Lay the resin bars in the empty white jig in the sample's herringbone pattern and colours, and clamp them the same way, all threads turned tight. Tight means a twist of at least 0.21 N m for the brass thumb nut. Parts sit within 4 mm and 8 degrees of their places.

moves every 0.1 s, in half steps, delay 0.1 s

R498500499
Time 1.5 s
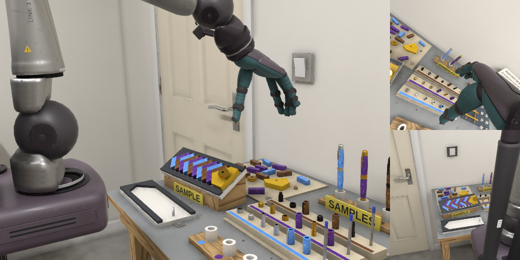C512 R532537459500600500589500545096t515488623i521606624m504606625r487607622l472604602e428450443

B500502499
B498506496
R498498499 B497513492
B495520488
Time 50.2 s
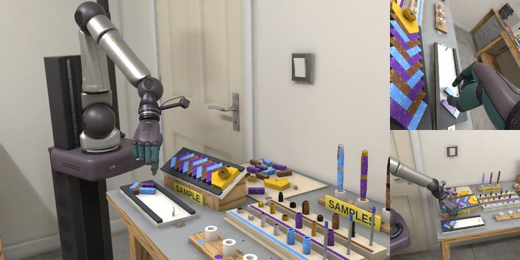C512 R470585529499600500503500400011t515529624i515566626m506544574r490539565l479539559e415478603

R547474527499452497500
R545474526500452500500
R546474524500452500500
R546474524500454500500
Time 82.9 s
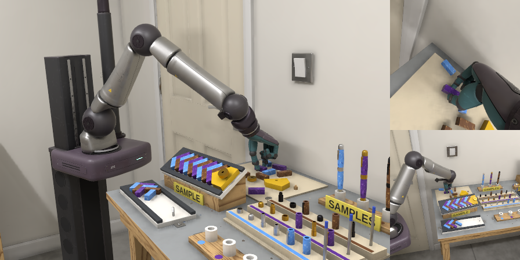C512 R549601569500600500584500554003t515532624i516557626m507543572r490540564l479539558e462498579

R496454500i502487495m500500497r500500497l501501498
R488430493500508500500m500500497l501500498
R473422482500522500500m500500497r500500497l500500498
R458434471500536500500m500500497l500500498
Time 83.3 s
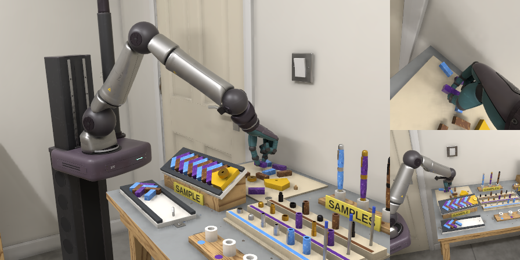C512 R548593568500600500585500552003t515533624i516557626m507543569r490540561l479540555e457494582

R449450463500544500500m500500497r500501497l500500498
R447464462500546500500
R445470461500548500500m500500497l500501498e452468540
R445472461500548500500
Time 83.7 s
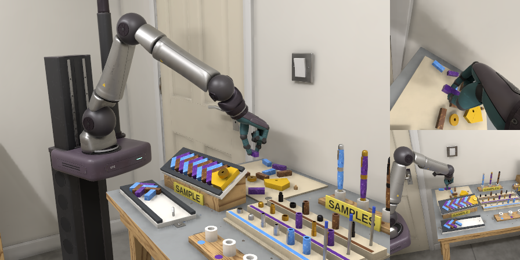C512 R540585562500600500596500530003t515533624i516557626m507544566r490540558l479540553e448487588

R445472461500548500500m500501498r499501499
R445472461500548500500
R443472460500548500500t502513496r500501499l500501499
R445472461498548499500
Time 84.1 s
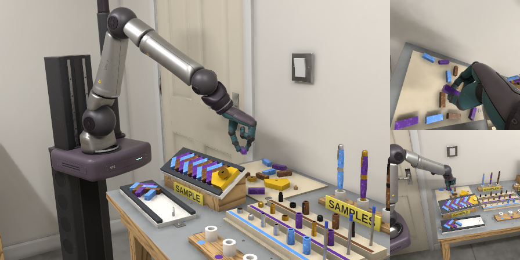C512 R531580555500600501600500501003t515533624i516557626m507545563r490541557l478541551e440483594

R443472460498548499500
R445472461500548500500r499502499
R445472461500548500500
R445472461499548502500
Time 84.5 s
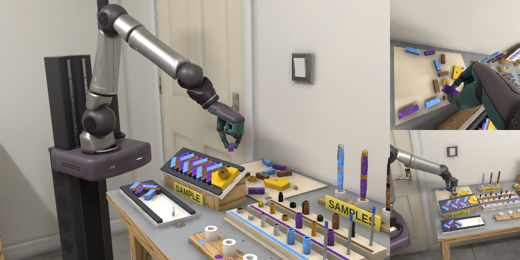C512 R522576549500600500596500473003t515533624i516557625m507545563r490543556l478542551e432480600

R445472461499548502500
R445476461500550500500
R445484461500550500500
R445490461500550500500
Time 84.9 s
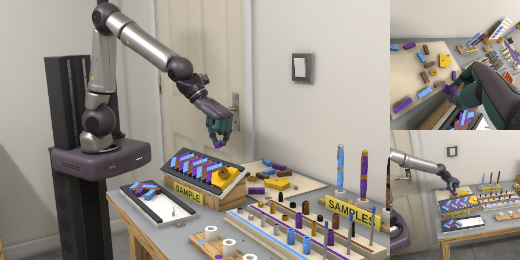C512 R513571542500600500584500446003t515533624i516557625m507545563r489543556l478542550e427479604

R445492461500548500500
R445496461500548500500
R445498461500548500500
R445502461500550500500
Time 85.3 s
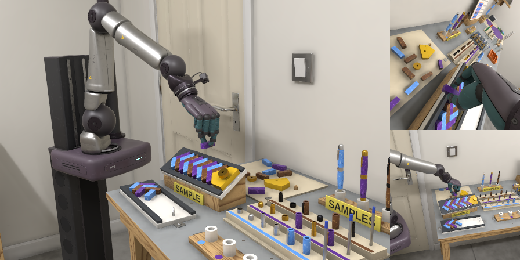C512 R505570536500600500568500427003t515533624i516557625m507545563r489543556l478542550e425478606

R445508461500550500500
R445516461499550502500
R446524459499548502500
R446530459499548502500e545508513
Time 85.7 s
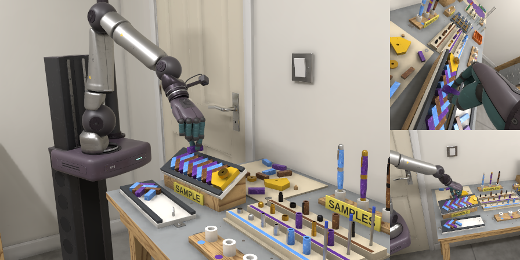C512 R495572528500600500541500409003t515533624i516557625m507545563r489543556l478542550e426479607

R445534461500548500500
R445538461498548499500
R445542461498548499500
R445546461500548500500
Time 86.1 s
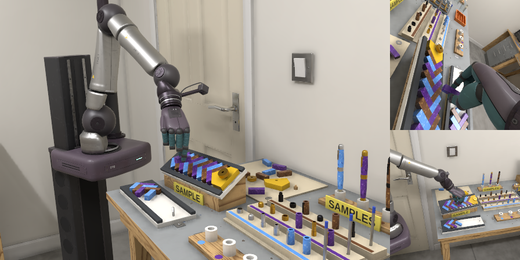C512 R486578522500600500514500401003t515533624i516557625m507545563r489543556l478542550e436481609

R445550461500550500500
R445554461500550500500
R447558462500548500500
R455548468500538500500
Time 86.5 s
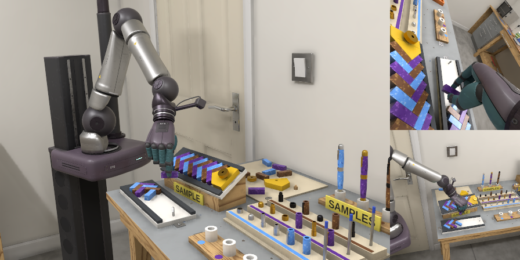C512 R477587515500600500484500401003t515533624i516557625m507545563r489543556l478542550e450486608

R471528481500524500500
R486510492
hold
hold
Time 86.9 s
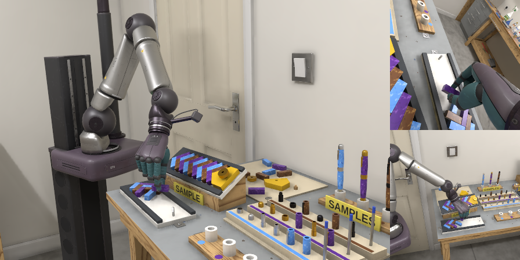C512 R472592511500600500471500404003t515533624i516557625m507545563r489543556l478542550e455489607

hold
hold
R499514502500496500500
R498528504500492500500
R492534509500492500500
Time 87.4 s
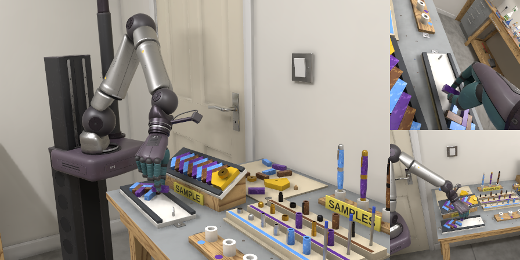C512 R473594512500600500472500404003t515533624i516557625m507545563r489543556l478542550e456489606

R486528513500494500500
R478518515
R476510516
R474504510
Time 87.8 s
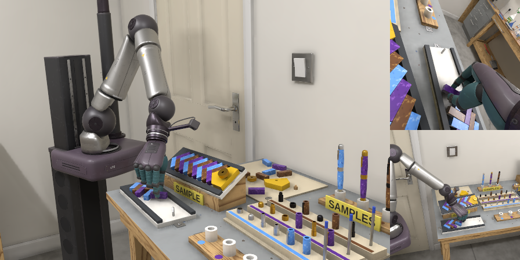C512 R470598514500600500475500403003t515533624i516557625m507545563r489543556l478542550e457489606

R476500509t501511497i501491497
R482500505t500504499i500497499
R490500502t500499500i500501500
R496500500t500497500i500503500
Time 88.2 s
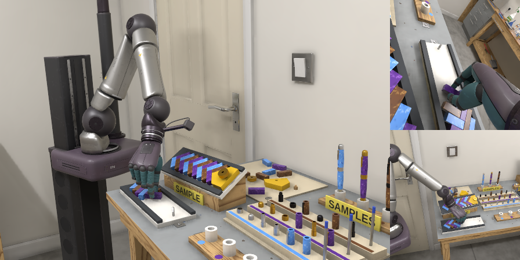C512 R467599515500600500475500403005t515532624i516559626m507545563r489543556l478542550e456489607

Rt500495500i499504500
hold
Rt500499500i499504500m500499503r500499502l500499501
Rt500501500m500500504r500498506l501498505
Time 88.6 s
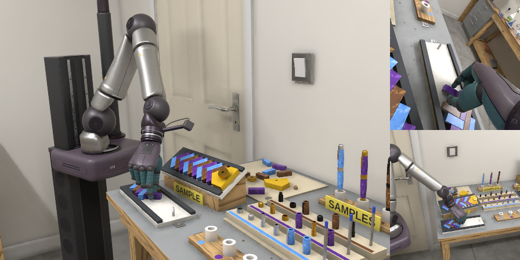C512 R467599515500600500475500403011t515528624i515563626m507544564r490543556l478541551e456489607

Rm500500504r500499504l500499504
R497484501m499500507r501497504l501499506
R497456501500498500500r501498504
R507436503498488499500t500498500i500502500m500500505l501499504
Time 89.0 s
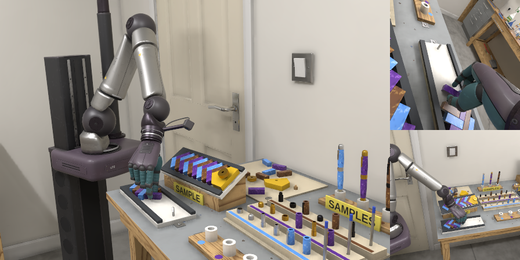C512 R467596515500600500475500403011t515529624i515565626m506544571r490540563l479539557e454488608

R520436509500474500500m500500502r500500502l500500502
R533448514500462500500m500500502r500500502
R540462517500456500500
R543472516500454500500r499501501
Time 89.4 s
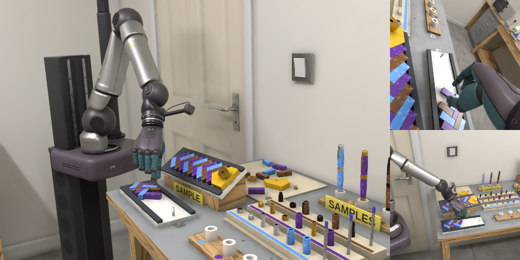C512 R472587517500600500493500400013t515527624i515567626m506544574r491539565l479539559e441482609

R545476517500452500500
R543478516500452500500
R542478518501452498500
R542478518501452498500
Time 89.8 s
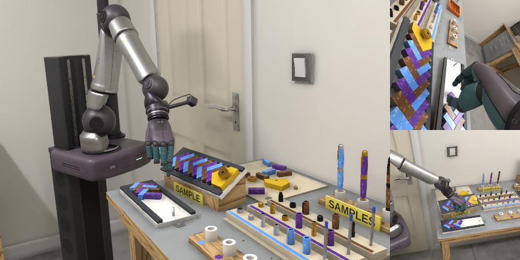C512 R480583520499600500522500402013t515527624i515567626m506544574r490540566l478539560e432480607

R542476518499452497500
R543476516498452499500
R543476516500454500500
R545476517500452500500
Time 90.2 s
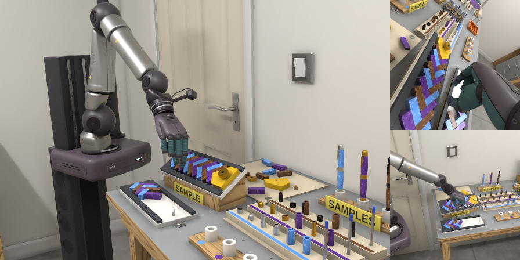C512 R488579523500600500548500412013t515527624i515567626m506544574r490540566l478539560e427479604

R544478519501452498500
R544476519501452498500
R542478518500452500500
R542478518500452500500
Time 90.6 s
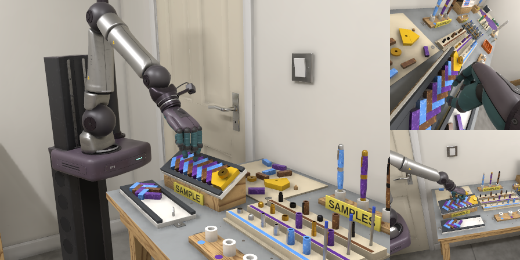C512 R495576526500600500571500429013t515527624i515567626m506544574r490540566l478539560e425479601

R542480518500452500500
R542482518501452498500
R542488518501450498500
R542494518501450498500
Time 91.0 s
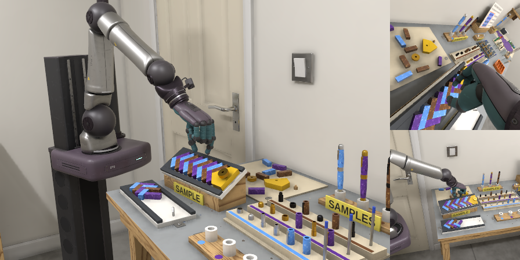C512 R503573529500600500588500452013t515527624i515567626m506544574r490540566l478539560e426479598

R545496517500452500500
R545498517500452500500
R542500518500452500500
R542502518501452498500
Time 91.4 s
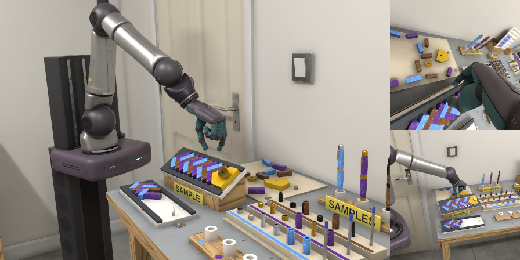C512 R511573532499600500598501479013t515527624i515567626m506544574r490540566l478539560e431481592

R542502518501452498500
R542508518501452498500
R542516518500452500500
R542540518500454500500
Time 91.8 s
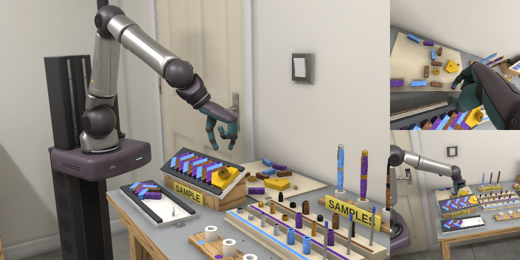C512 R519574535500600500600500508013t515527624i515567626m506544574r490540566l478539560e436483586

R541572516500456500500
R537598516501460498500e559542439
R531606514501464498500
R519588511501474498500
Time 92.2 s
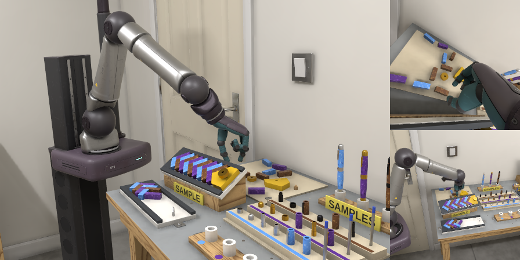C512 R526588538499600500595500532013t515527624i515567626m506544574r490540566l478539560e446490576

R510552507
hold
hold
hold
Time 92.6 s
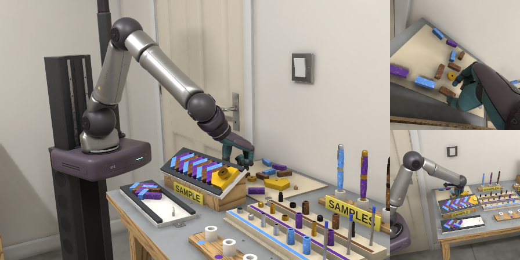C512 R527595539500600500592500538013t515527624i515567626m506544574r490540566l478539560e449493572

hold
R498518499
R498534499t500505500i500493500
R498534499
R497522501t500505500i501493499
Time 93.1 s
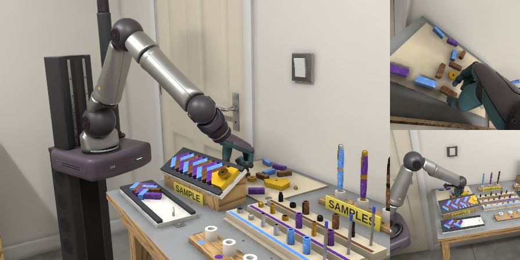C512 R527599538500600500593500538009t515529624i515564626m506544574r490540566l478539560e450495570

Rt500504500i501493499
R497502501t500504500i501494500
Rt500503499i500497499
Rt501508497i501493497m500500497r500500498l501500498
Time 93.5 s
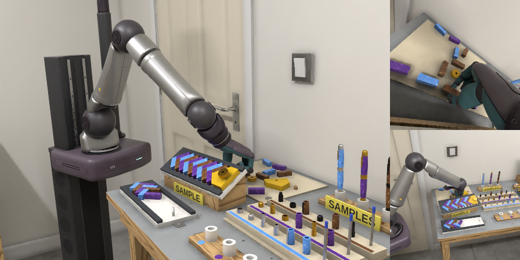C512 R527600539500600500593500538004t515532625i516559626m506544574r490540566l478539560e450495570

Rt501512496i502488495r500500497
Rm500500497l501500497
R498482499t501512497i502488496m500500497r500500497
R498454499t501512496m500500497r500500497l501500498
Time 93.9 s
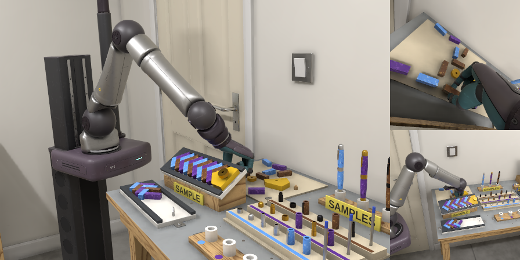C512 R527601539500600500593500538003t515533624i516558625m506544571r490540563l479539557e450495570

R496422498m500500497l500500498
R490400498500502500500m500500497r500501497l500500498
R480388491500506500500
R464382482500512500500m500500497r500501497l500501498
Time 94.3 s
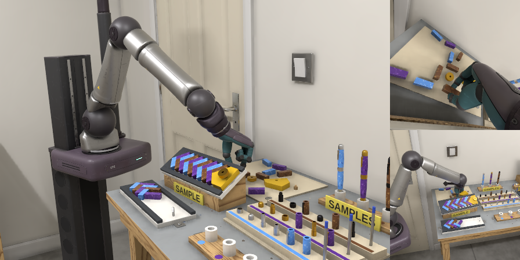C512 R527588538500600500593500537003t515533624i516558625m506544567r490540559l479540554e445490575

R440392467500520500500
R414416456500528500500m500500497r500501498l500501498
R393450445500534500500
R383480438500538500500
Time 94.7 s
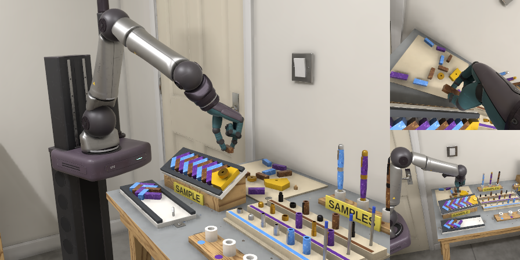C512 R516571532500600500597500525003t515533624i516558625m507544564r490541557l478541552e435484583

R379510437500538500500t502512497m500501499r500501499l500501499
R383536438500538500500e476492509
R387554440499536502500
R390562442499536502500
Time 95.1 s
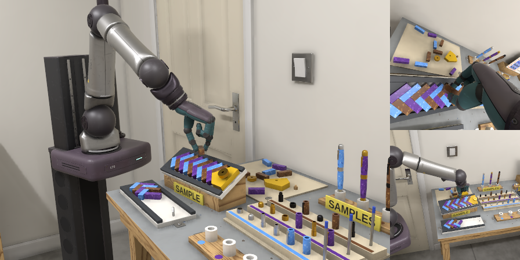C512 R496573522501600500600499503003t515533624i516558625m507545563r490542556l478542551e429482585

R391564444499534502500
R395566446500534500500
R402564449500530500500
R411566455500528500500
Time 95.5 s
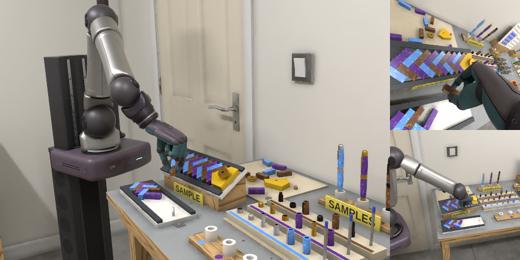C512 R478584512500600500598500483003t515533624i516558625m507545563r490542556l478542551e428483581

R430552465500522500500
R457532479
hold
hold
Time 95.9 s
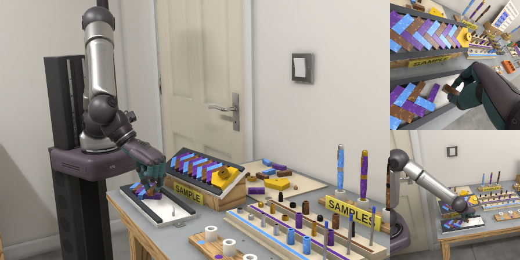C512 R468592506500600500596500471003t515533624i516558625m507545563r490542556l478542551e427484576

hold
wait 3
R500498504
hold
hold
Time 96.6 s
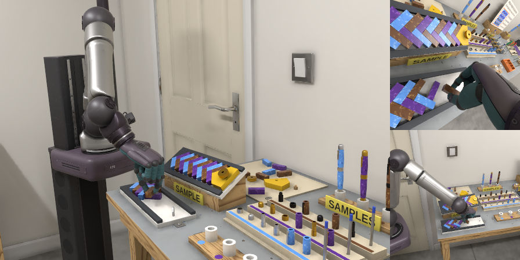C512 R468593506500600500596500471003t515533624i516558625m507545563r490542556l478542551e427484576

hold
hold
R497514501500506500500
R497528501500510500500
R494534508500510500500
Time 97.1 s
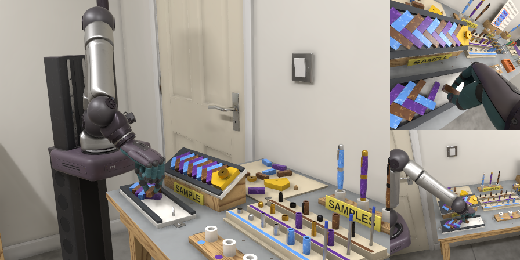C512 R468594506500600500595500470003t515533624i516558625m507545563r490542556l478542551e427484576

R494528515
R496518524
R501508529500502500500
R505502528
